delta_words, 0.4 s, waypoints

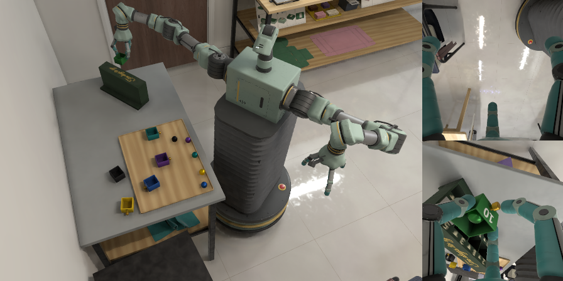R -472 1331 1657, -9 97 -21, 99 10 5, 45, tips 0 -36 147, 19 11 144, -30 18 147. L 431 1157 759, 0 100 0, -83 0 56, 142, tips 0 82 147, 71 -41 147, -71 -41 147. Base. Camera 1467, 1 79 62, 100 -1 0

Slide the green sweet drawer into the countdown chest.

R left 18 down 78 near 22 cw 10 tipleft 1 close 15t500507498i500500500m508490497 L right 0 B500500500
